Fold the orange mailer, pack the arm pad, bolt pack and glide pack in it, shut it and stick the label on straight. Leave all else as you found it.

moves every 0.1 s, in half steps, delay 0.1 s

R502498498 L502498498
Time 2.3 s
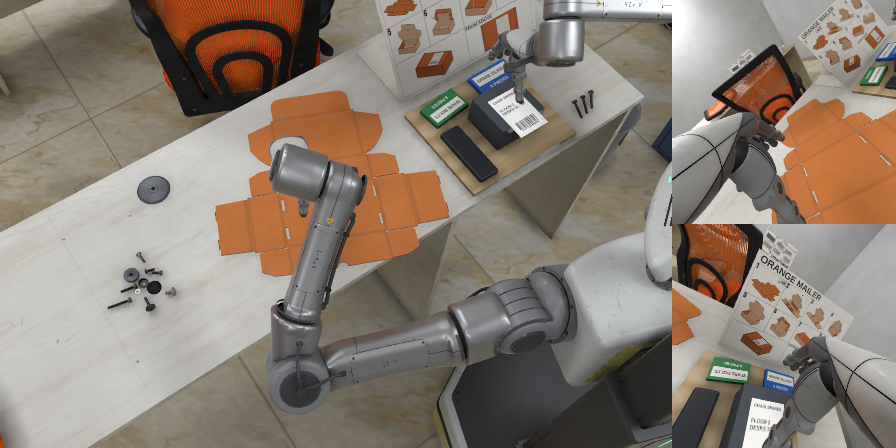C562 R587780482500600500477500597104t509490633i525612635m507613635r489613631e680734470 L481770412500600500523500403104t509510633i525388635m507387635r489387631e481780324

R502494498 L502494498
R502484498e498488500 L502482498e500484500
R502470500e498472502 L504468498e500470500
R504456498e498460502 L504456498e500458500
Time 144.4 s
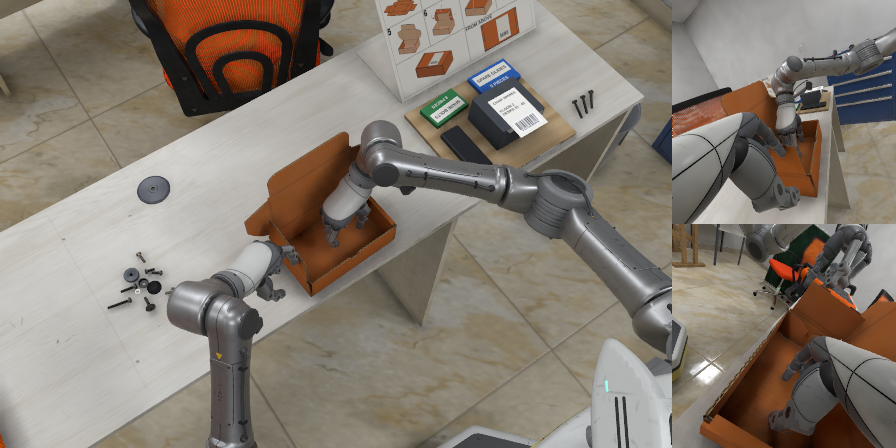C562 R503820411506600498420504440030t513518635i516583635m507547580r489544571e600775402 L475792375538592514462529412030t513482634i516417635m506453580r489457571e459804278

Ri499508501 L513508517510518504500i500499500
L513514519512522503500
L513518521512528503500
Ri499509501 L511522523514530503500
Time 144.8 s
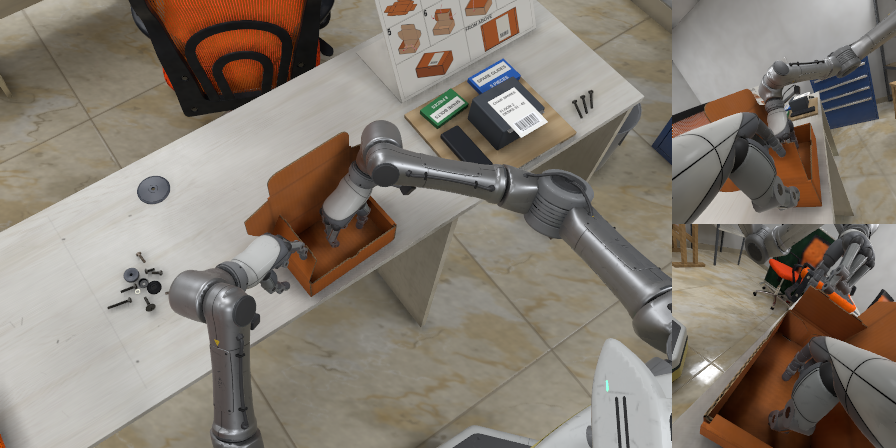C562 R503820411506600498420504440030t513518635i516583636m507547580r489544571e600775402 L478795379538591515447535423030t513482634i516417635m506453580r489457571e461804283

L511526523514530503500i500498500
Ri499509500 L509530522514528503500
L507530520512524503500
Ri499509500 L505532518508516506500
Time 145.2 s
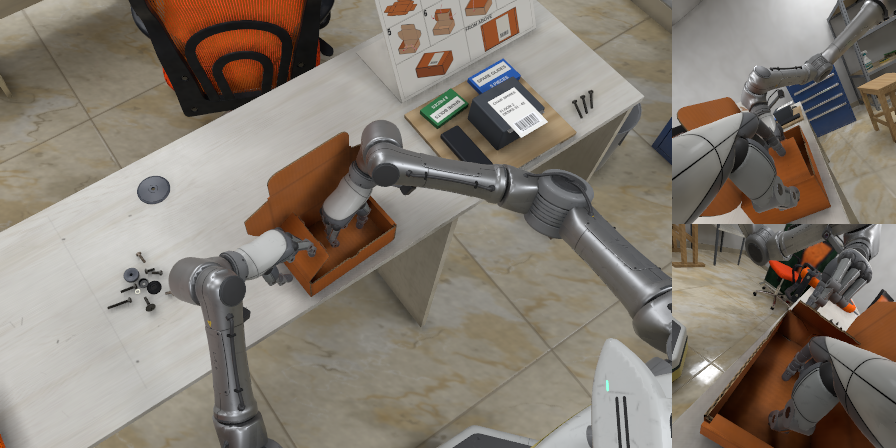C562 R503820411506600498420504440030t513518635i516583635m507547580r489544571e600775402 L480801384540590517431541440031t513482634i516416635m506453580r489457571e463804289

L505532518503512512500
L503528516491506522500
L501524514479502531500i500501501
L500516508479500531500
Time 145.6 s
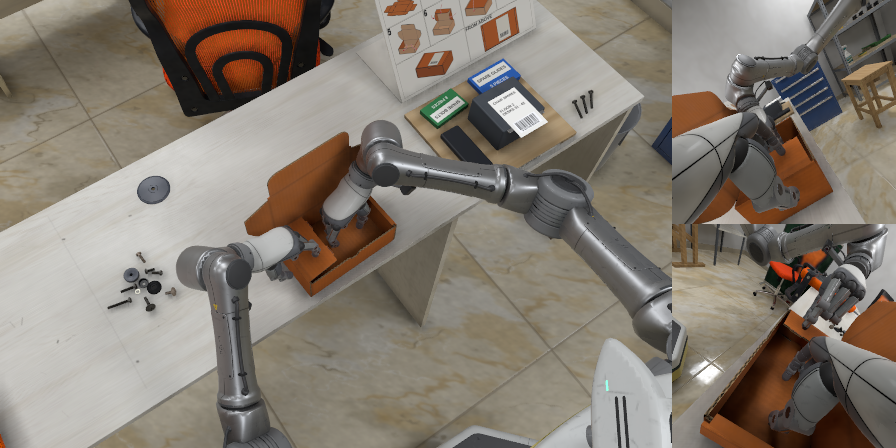C562 R503820411506600498420504440031t513518635i516583635m507547580r489544571e600775402 L480807387527596509423527443032t513482634i516414635m506453580r489457571e463800294

Ri499509500 L500508504483500525500i500502500
Li500502500
L498502500i500503500
L498500500500500502500
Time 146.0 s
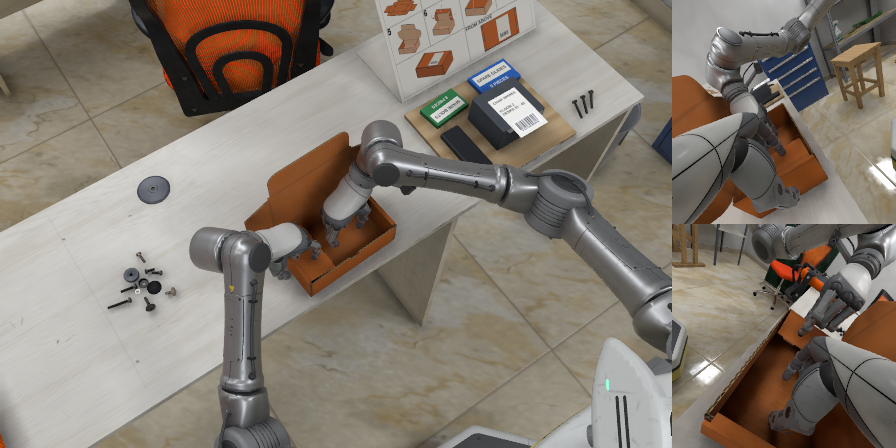C562 R503820411506600498420504440031t513518635i516584635m507547580r489544571e600775402 L479809388517599502420515441031t513482634i516415636m506453580r489457571e462797296

Ri499509501 L500500500
Lt500499500i500504499
L500502500t501496500i500507499
L500504498498498502500
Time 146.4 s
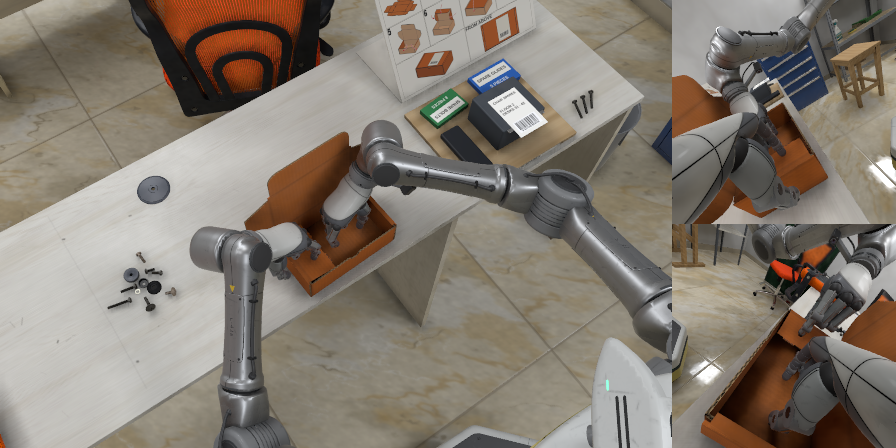C562 R503820411506600498420504440031t513518634i516584635m507547580r489544571e600775402 L479809388516599502420514441029t514480634i516416636m506453580r489457571e462797296

L500504498t501496500i500505500
L498504498498500502500t500497500i500505500
Ri499508501 Lt500497500i500506500
L500504498498500504500t500497500i500501499
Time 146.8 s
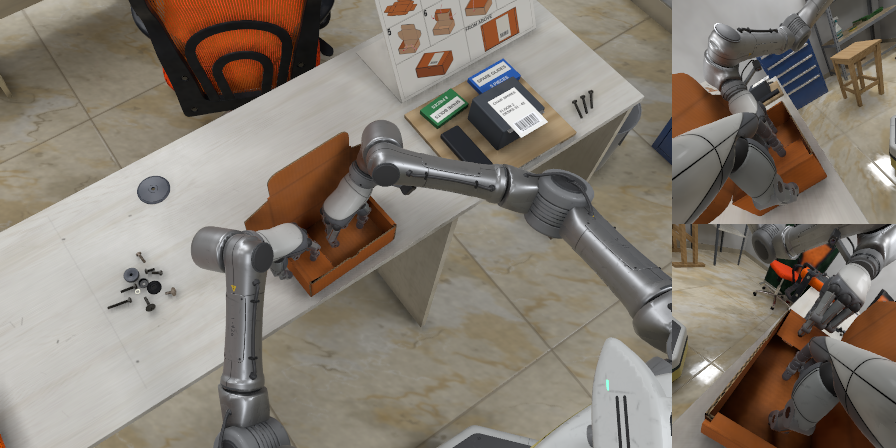C562 R503820411506600498420504440031t513518634i516584635m507547580r489544571e600775402 L479809387515599501420512441025t514476634i516417636m506453580r489457571e461797296

L500504500496500504500t500497500
L498504500t500497500i500501500
L498506498498500502500t500497500i501500500
L498506498498500504500t500497500
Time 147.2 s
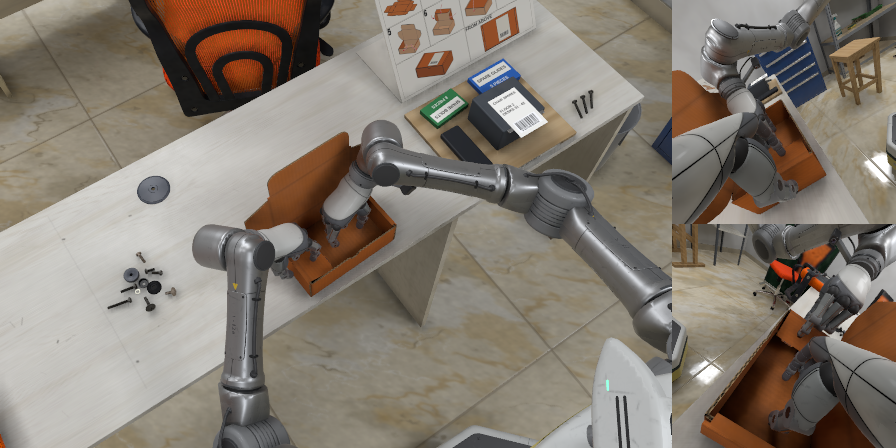C562 R503820411506600498420504440031t513518634i516583636m507547580r489544571e600775402 L479810387513599499420510441022t515473634i516415635m506453580r489457571e461796297

Lt500497500
Ri499509500 L500504500498500502500t501497500i499500500
L500506498496500502500t500497500i499500500
L500506498496500504500t501497500
